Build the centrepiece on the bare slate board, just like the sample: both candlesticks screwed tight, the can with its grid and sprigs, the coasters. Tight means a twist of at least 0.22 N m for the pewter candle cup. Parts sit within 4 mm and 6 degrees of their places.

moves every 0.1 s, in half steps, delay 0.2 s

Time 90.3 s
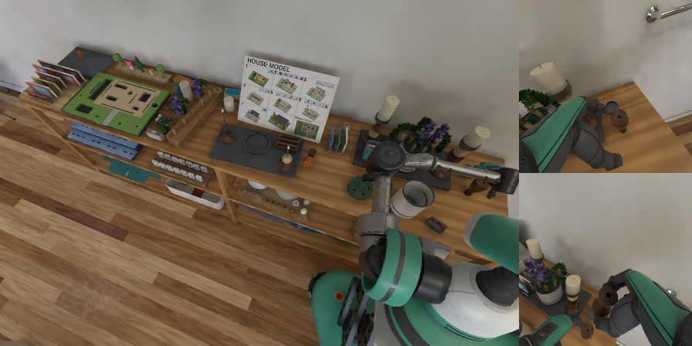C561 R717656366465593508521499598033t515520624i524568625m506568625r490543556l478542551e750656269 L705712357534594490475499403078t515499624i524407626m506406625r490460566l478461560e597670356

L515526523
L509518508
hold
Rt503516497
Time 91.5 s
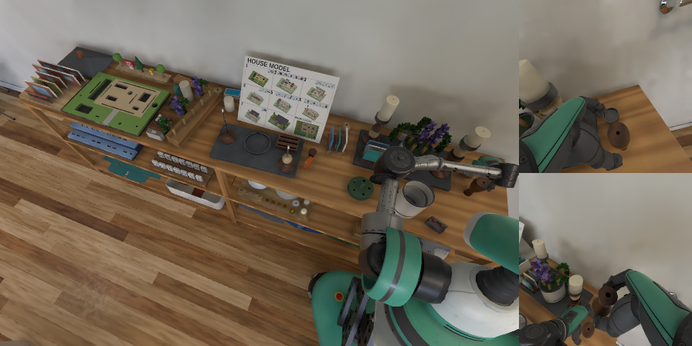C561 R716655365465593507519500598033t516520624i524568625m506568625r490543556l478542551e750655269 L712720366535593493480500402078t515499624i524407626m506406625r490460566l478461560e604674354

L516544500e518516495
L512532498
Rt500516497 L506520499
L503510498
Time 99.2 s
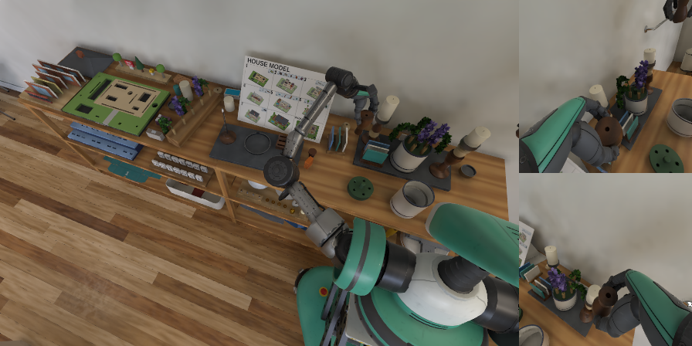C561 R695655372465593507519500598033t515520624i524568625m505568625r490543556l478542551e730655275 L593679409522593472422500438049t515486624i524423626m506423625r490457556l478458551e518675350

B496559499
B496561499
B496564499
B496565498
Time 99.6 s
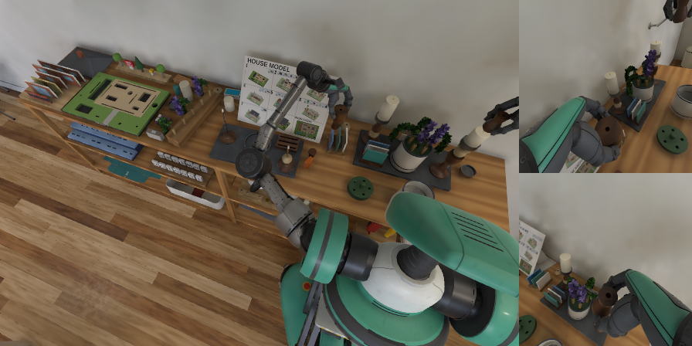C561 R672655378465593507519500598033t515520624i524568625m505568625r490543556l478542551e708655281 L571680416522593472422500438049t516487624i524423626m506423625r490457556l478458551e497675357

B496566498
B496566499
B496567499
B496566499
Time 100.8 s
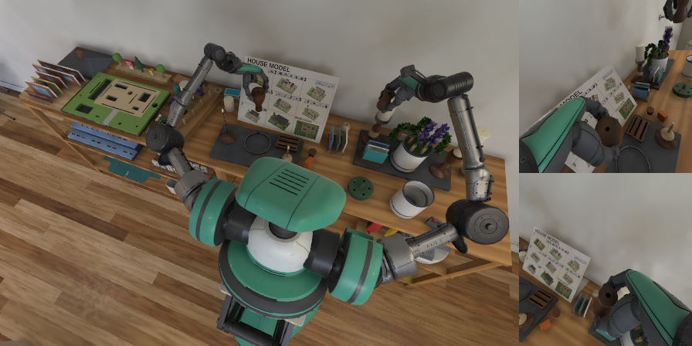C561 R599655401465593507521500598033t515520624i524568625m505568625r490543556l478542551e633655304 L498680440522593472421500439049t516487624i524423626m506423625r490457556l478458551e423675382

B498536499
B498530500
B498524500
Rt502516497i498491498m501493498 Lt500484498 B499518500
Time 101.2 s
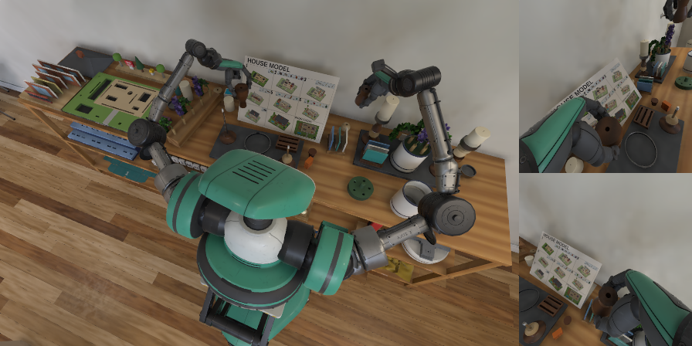C561 R583655406465593508521500598033t515520624i524568625m505568625r490543556l478542551e617655309 L483680445522593472421500439049t516487624i524423626m506423625r490457556l478458551e406675388

B499513499
hold
hold
hold
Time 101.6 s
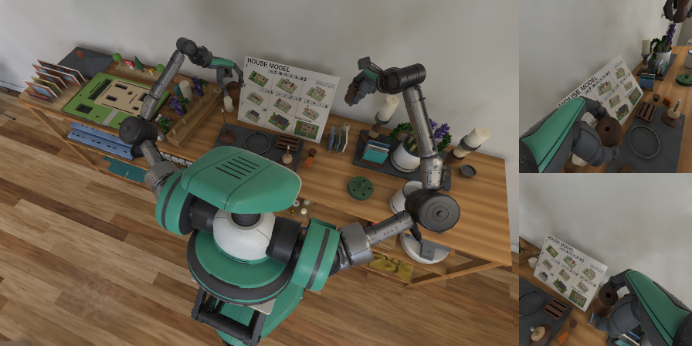C561 R577655408465593508521500598033t515520624i524568626m506568625r490543556l478542551e609655311 L476680448522593472421500439049t516487624i524423626m506423625r490457556l478458551e399675390

hold
hold
hold
L488494500
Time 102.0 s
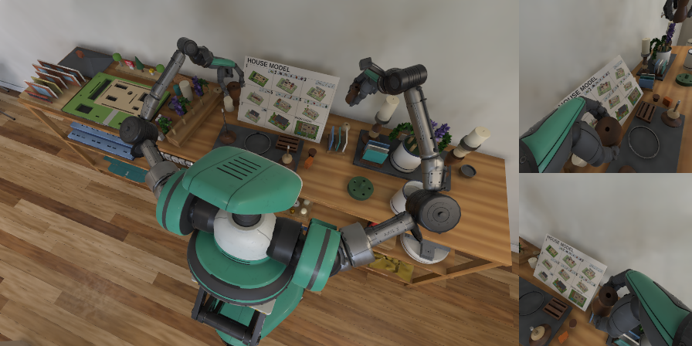C561 R578655408465593508521500598033t515520624i524568626m507568625r490543556l478542551e609655311 L477679447522593472421500439049t516487624i524423626m506423625r490457556l478458551e399675390

L478486501
L459474505
L441466506500498500500
L427464509
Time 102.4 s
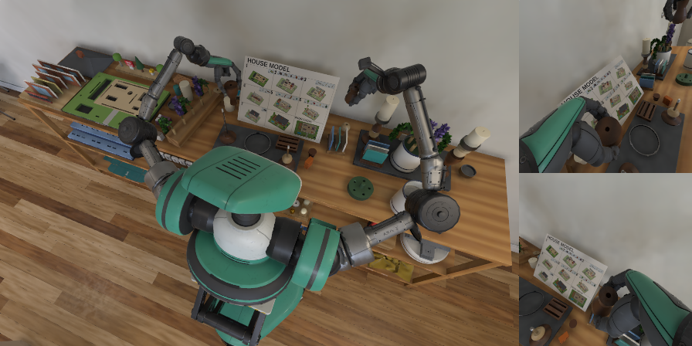C561 R577655408465593508521500598033t515520624i524568626m507568625r490543556l478542551e609655311 L473678448522593472421500439049t516487624i524423626m506423625r490457556l478458551e398674390

L424468508
L439482507
L458498503
L478508501
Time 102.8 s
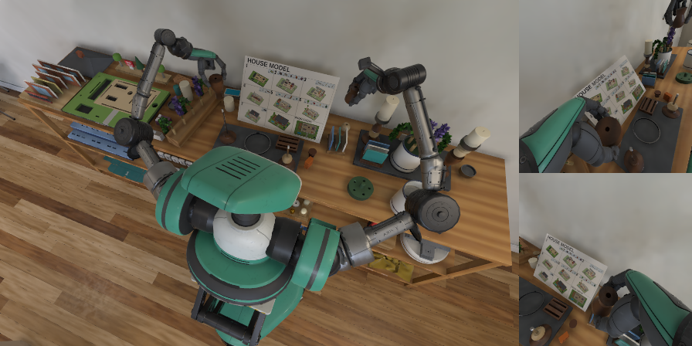C561 R577655408465593508521500598033t515520624i524568626m507568625r490543556l478542551e609655311 L459671450522593472421500438049t515487624i524423626m506423625r490457556l478458551e396673388

L489512501
hold
hold
hold
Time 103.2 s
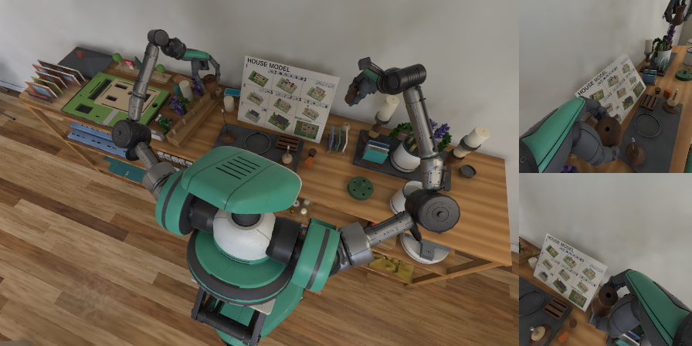C561 R577655408465593508521500598033t515520624i524568626m507568625r490543556l478542551e609655311 L454673450522593472421500438049t515487624i524423626m506423625r490457556l478458551e394673387

hold
hold
L502500499
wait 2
L501498497
hold
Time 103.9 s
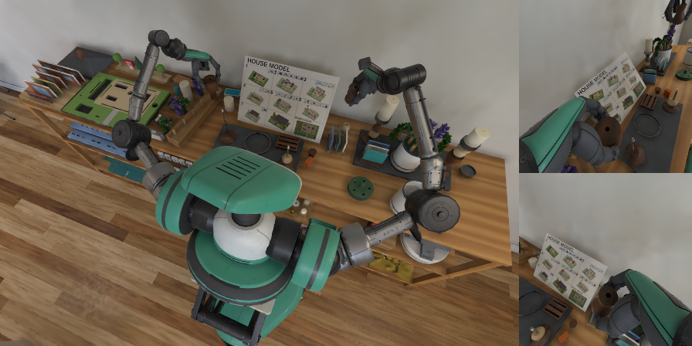C561 R577655408465593508521500598033t515520624i524568626m507568625r490543556l478542551e609655311 L455673450522593472421500438049t515487624i524423626m506423625r490457556l478458551e394674387

hold
L509502488
L522504474
L530508460
L533510456
L526514465
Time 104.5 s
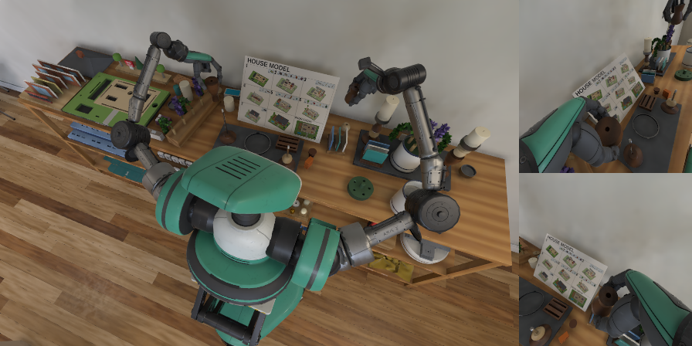C561 R577655408465593508521500598033t515520624i524568626m507568625r490543556l478542551e609655311 L457674448522593472421500438049t515487624i524423626m506423625r490457556l478458551e392674386

L518514479497500499500
L508516489
L503520496
L500534500
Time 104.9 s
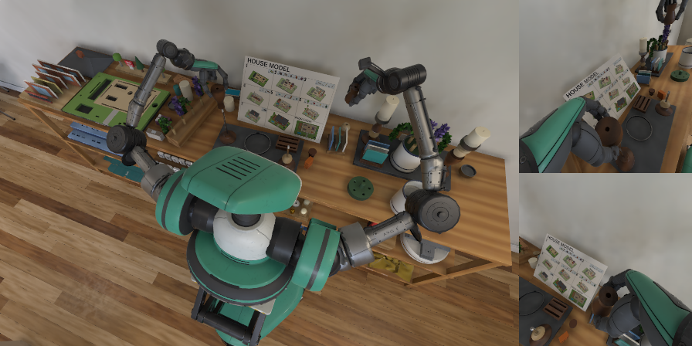C561 R577655408465593508521500598033t515520624i524568626m507568625r490543556l478542551e609655311 L462677441522593472421500438049t515487624i524423626m506423625r490457556l478458551e389676383

L498550501e483508482
L498568501e476506474
L500578500e480512477
L500584500
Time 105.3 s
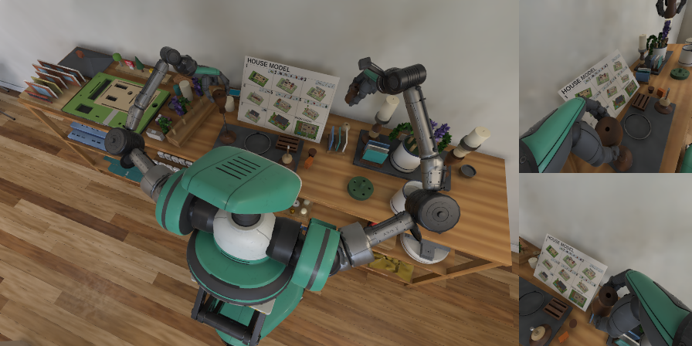C561 R577655408465593508521500598033t515520624i524568626m507568625r490543556l478542551e609655311 L463684440522593471421499438049t515487624i524423626m506423625r490457556l478458551e387677381

L500584500
L499586498
L499582498
L500572500
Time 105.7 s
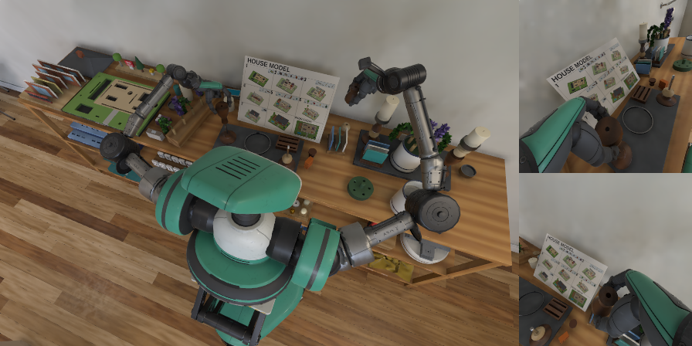C561 R577655408465593508521500598033t515520624i524568626m507568625r490543556l478542551e609655311 L463701440522593471421499438049t515487624i524423626m506423625r490457556l478458551e383680376

L500558500
L499536498
L499518498
hold
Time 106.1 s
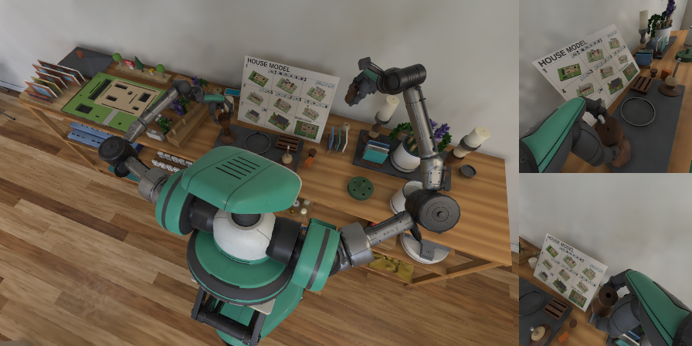C561 R577655408465593508521500598033t515520624i524568626m507568625r490543556l478542551e609655311 L463717440522593471421499438049t515487624i524423626m506423625r490457556l478458551e382682374

hold
hold
R490510499500496500500 Lt501492499i500504499m500504499
R478524498500492500500t503516497i499491497m499492497 L500496500t500501500i500501500m500501500
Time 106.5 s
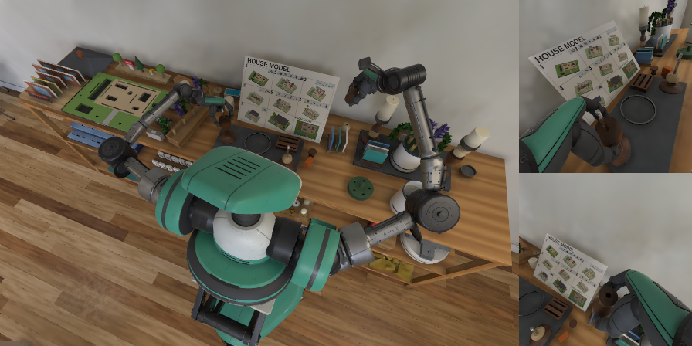C561 R577655408465593508521500598033t515520624i524568626m507568625r490543556l478542551e609655311 L463719440522593471421500438049t515486624i524423626m506423625r490457556l478458551e381683374

R461544497500484500500 L497488504i500499500m500499500
R446562494500476500500 L495476507t500501500i500498500m500498500
R432576493500472500500 L494456517503498501500t500502500i500497500m500498500
R425584494500470500500 L495442528504498503500t500504500i500495500m500495500r500501502l500501501
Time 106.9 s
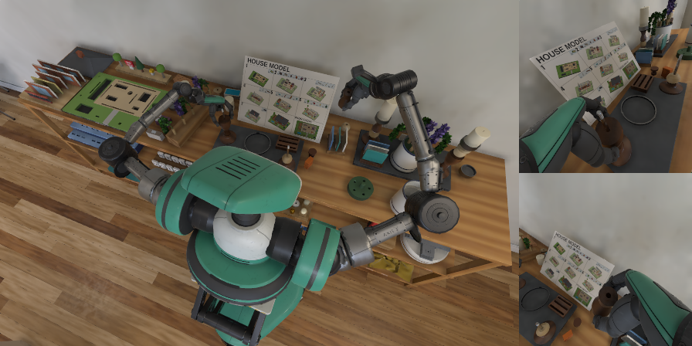C561 R571661408465593505513500599033t516520625i524568625m506568625r490543556l478542551e610657311 L462718441522593471421500438052t515488624i524422626m506422626r490457556l478458551e382683374

R424588495500468500500e507528508 L508434546505498504500t500508500i500491500m500490500r500503503
R424588495498468501500e501526513 L522438563508496507500i500492500r500502506l501502505e547486554
R425588494498468501500t500516497m500494498e499526519 L541442576509494508500t500504500r500501504l501501503
R430586494500470500500 L550448580513492511500r500500503l501501506
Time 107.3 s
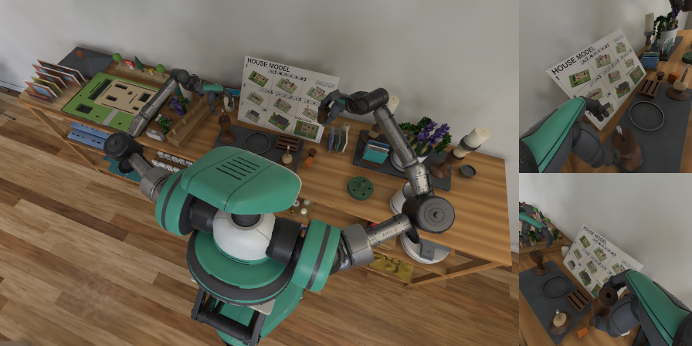C561 R556679406465594497491500600033t516520625i524568625m506568625r490543556l478542551e611664312 L463706448521594474422500437064t515494625i524414626m506414626r490460558l478459552e385682379

R442580496501476502500 L559460568513492511500r500500502
R457570497501482502500 L561470551512494509500r500500502l500501504
R476550498500490500500 L552484528509496508500r500500502l500500502
R489530497500496500500 L538494511507496505500r500500502
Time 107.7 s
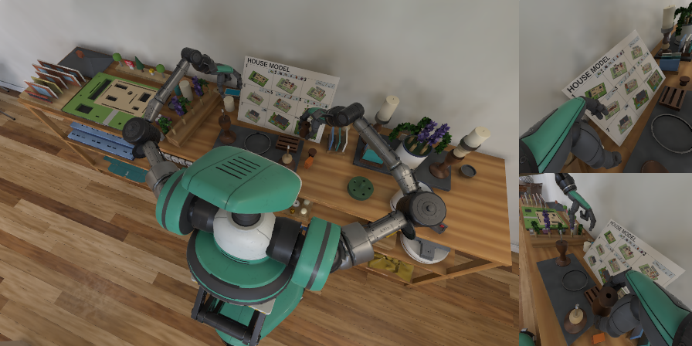C561 R542697405466593490472500596033t515520624i524567625m506568625r490543556l478542551e611670317 L473697464515597482426499433070t515496624i524411626m506411625r490460563l479461558e399678391

R496514497 L519498501r500500502
Lr500500502
hold
hold
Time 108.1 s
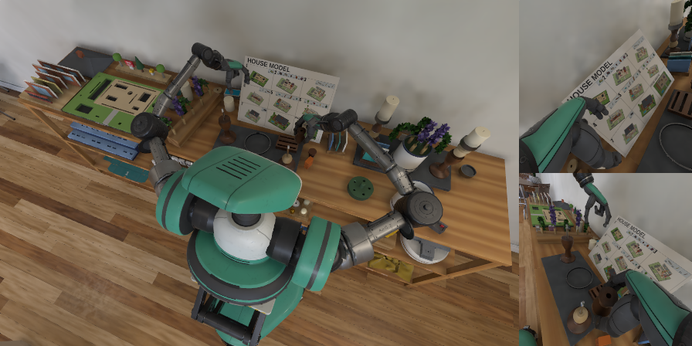C561 R540703405466593489468500595033t515520624i524567625m506568625r490543556l478542551e611673318 L480695466512598486427500432070t515496624i524411626m506411625r490460565l478461559e406676395

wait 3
R502498499
hold
hold
R500500500
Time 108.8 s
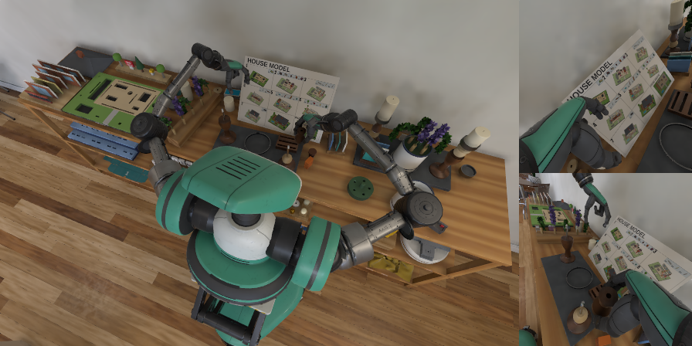C561 R540703405466593489469500595033t515520624i524567625m506568625r490543556l478542551e611673318 L480695466513598486427500432070t515496624i524411626m506411625r490460566l478461559e406677395

hold
R490502499
R474504494501500497500
R460510490e492488514
R450514489501500497500
R457516490
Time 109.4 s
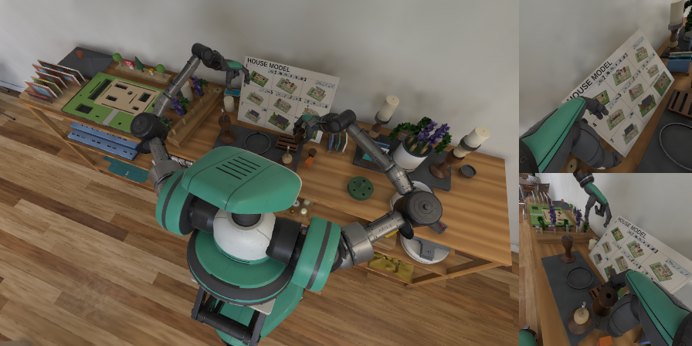C561 R538703404467594489469500595033t515520624i524567625m506568625r490543556l478542551e610673318 L480695466513598486427500432070t515496624i524411626m506411625r490460566l478461559e406677395

R473518492
R491520496 L502498499
R499526498 L502498499
R500540500
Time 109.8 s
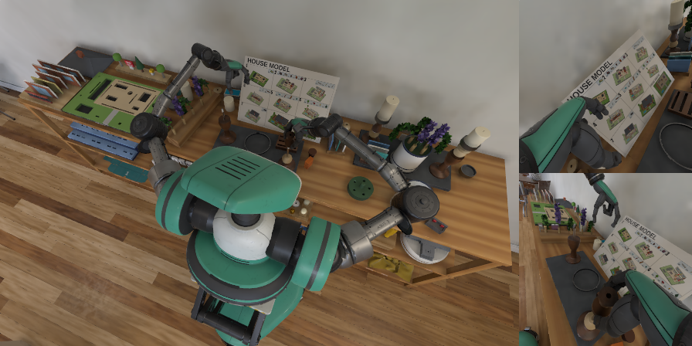C561 R530706403468594489469500595033t515520624i524567625m506568625r490543556l478542551e609672321 L480695466513598486427500432070t515496624i524411626m506411625r490460566l478461559e406676395

R500560500
R500572500
R500570500e502522499
R500552500e502514499
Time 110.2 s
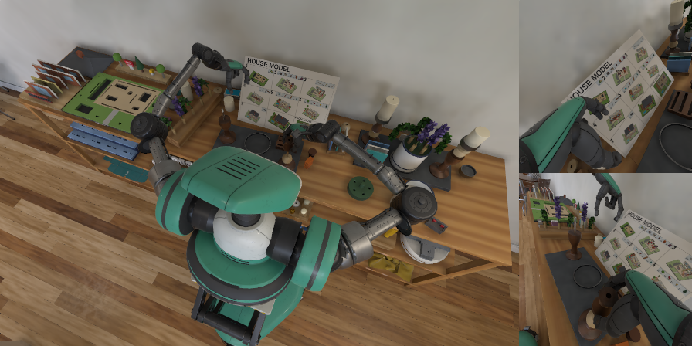C561 R530715402468594489469500595033t515520624i524567625m506568625r490543556l478542551e609675321 L480695466513598486427500432070t515496624i524411626m506411625r490460566l478461559e406676395

R500530500
R500514500
R500504500t500516497
hold
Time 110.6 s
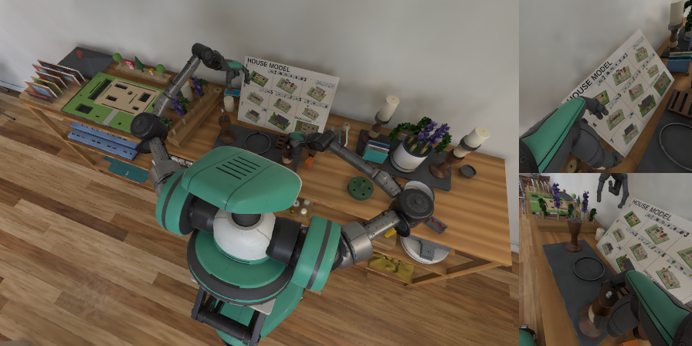C561 R530727403468594489469500595033t515520624i524567625m506568625r490543556l478542551e610679321 L480695466513598486427500432070t515496624i524411626m506411625r490460566l478461559e406677395

hold
Rt500512498i499494499m500495499
R502498499t500504500i500498500m500498500
R504490500t500499500i500501500m500501500
R507480501t500499500i500501500m500501500
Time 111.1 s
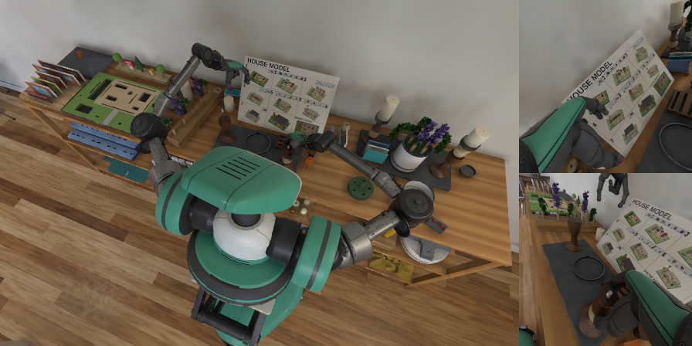C561 R530727403468594489469500595033t515519624i524568625m506568625r490543556l478542551e610679321 L480695466513598486427500432070t515496624i524411626m506411625r490460566l478461559e406677395

R515456506t500498500i500502500m500502500
R524438505t500498500i500502500m500503500
R533430502t500494500i500508500m500509500r500500503l501498503
R544434493t500490500i500513500m500513500r500499504l500499503
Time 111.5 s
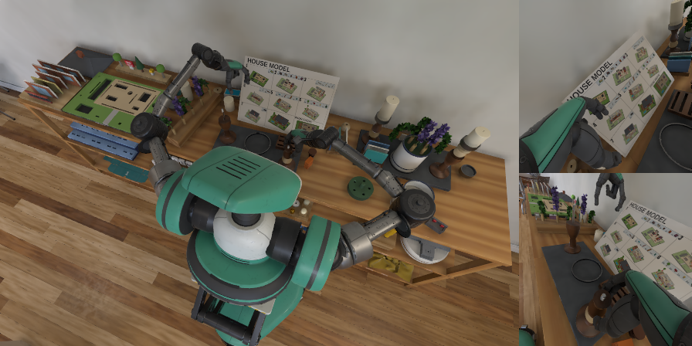C561 R532721403468594489469500595037t515518625i524570625m506570625r490543556l478542551e610678320 L480695466513598486427500432070t515496624i524411626m506411625r490460566l478461559e406677395

R561450482t500486500i500517500m500517500r500498507l501498506e517486453
R577470466t500484500i500518500m501518500l500500504e520492438
R591488453t500490500r500500504
R595498449r500500502l500500502
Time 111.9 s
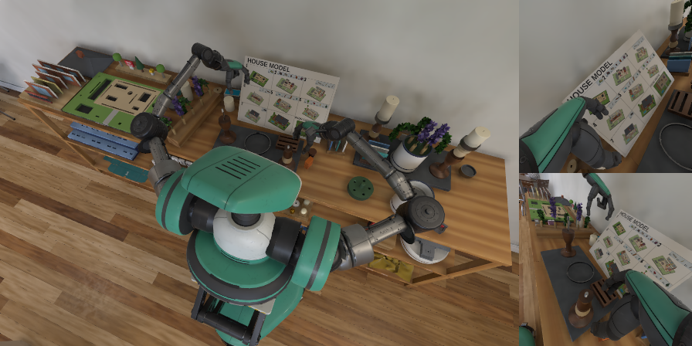C561 R543709401468594490469500595065t515506625i524586626m506586626r490541561l478540555e612675315 L480695466513598486427500432070t515496624i524411626m506411625r490460566l478461559e406676395

R592500451r500500502
R581500457
R559500467r500500502l501500501
R538500478
